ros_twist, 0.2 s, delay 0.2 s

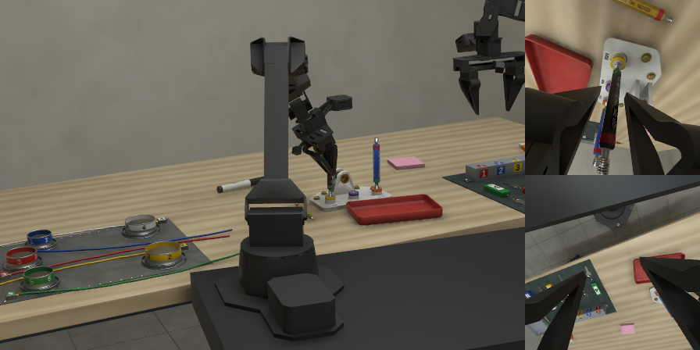R 286 -41 255, -3 -1 -100, -3 100 -1, 66. L 529 221 92, 4 -43 -90, 99 10 -1, 29. Camera -1266 807 638, 93 -22 -28, -25 -97 -4

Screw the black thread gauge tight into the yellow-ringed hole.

right_twist: {linear: {x: 0.000, y: 0.000, z: 0.000}, angular: {x: 0.00, y: 0.00, z: 0.00}}
right_gripper: {position: 0.066}
left_twist: {linear: {x: 0.012, y: 0.022, z: -0.009}, angular: {x: 0.01, y: 0.08, z: 1.33}}
left_gripper: {position: 0.029}
